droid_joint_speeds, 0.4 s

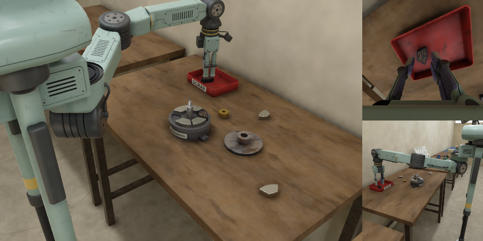R joints -54 103 94 64 81 91 15, 830 251 819, 3 6 -100, -41 -91 -7, 39. Torso joints 546. Base. Camera 6 -694 1404, 50 67 -55, 81 -59 0

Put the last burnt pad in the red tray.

[-0.24, 0.21, -0.10, 0.73, -0.19, 0.05, -1.35, 0.71, 0.000, 0.000, 0.000, 0.000]
